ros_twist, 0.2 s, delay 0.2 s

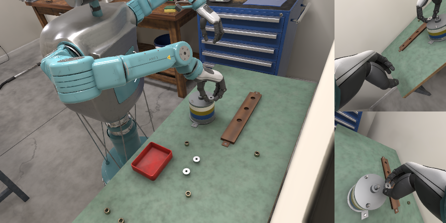R 550 -89 104, -1 0 -100, 81 59 0, 15, tips 16 33 124, 24 63 125, 7 62 125. L 468 225 168, 0 0 -100, -97 25 0, 27, tips 15 -26 125, 23 -68 126, 6 -68 126. Base. Camera 722 -700 606, -38 66 -65, 91 39 -14

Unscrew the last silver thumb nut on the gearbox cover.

right_twist: {linear: {x: 0.004, y: 0.000, z: 0.005}, angular: {x: 0.01, y: 0.00, z: 1.57}}
right_gripper: {position: 0.000}
right_thumb: {thumb_x: 0.000, thumb_y: 0.000, thumb_z: 0.000}
right_index: {index_x: 0.000, index_y: 0.000, index_z: 0.000}
right_middle: {middle_x: 0.000, middle_y: 0.000, middle_z: 0.000}
left_twist: {linear: {x: 0.000, y: 0.000, z: 0.000}, angular: {x: 0.00, y: 0.00, z: 0.00}}
left_gripper: {position: 0.027}
left_thumb: {thumb_x: 0.000, thumb_y: 0.000, thumb_z: 0.000}
left_index: {index_x: 0.000, index_y: 0.000, index_z: 0.000}
left_middle: {middle_x: 0.000, middle_y: 0.000, middle_z: 0.000}
cmd_vel: {linear: {x: 0.000, y: 0.000}, angular: {z: 0.00}}
